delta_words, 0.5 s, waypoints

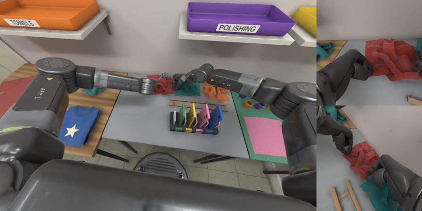R 96 517 453, -24 97 -8, -49 -5 87, 0, tips 14 38 125, 17 51 126, 6 45 63, -10 43 56, -22 42 51. L -37 540 452, 27 95 15, 47 0 -88, 0, tips 16 -39 123, 17 -54 124, 7 -45 63, -10 -43 56, -22 -42 51. Base. Head 8 54. Camera 555, -1 85 53, 100 1 0

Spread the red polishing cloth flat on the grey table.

R right 0t502517494i503482493m500500500r500500500l500500500 L up 16t501489496i502510496m500500501r500501501l500500500 B500500500 E500500
